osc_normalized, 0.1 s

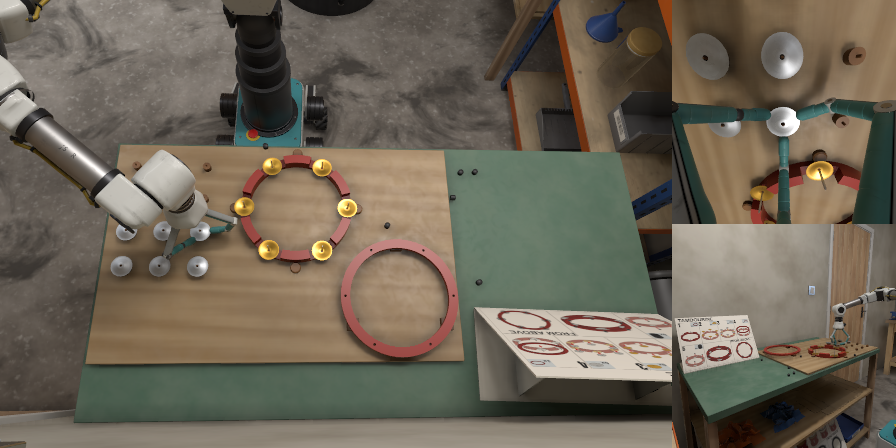R 570 -94 4, 0 0 -100, -87 50 0, 39, tips 0 -26 168, 21 12 168, -23 13 168. Base. Camera 898 151 1020, -33 5 -94, 0 100 6

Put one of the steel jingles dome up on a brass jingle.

[0.000, 0.000, 0.000, 0.000, 0.000, 0.000, 0.76, 0.000, 0.000, 0.000, 0.000, 0.000, 0.000, -0.006, -0.002, 0.000, 0.000, 0.000, 0.000]
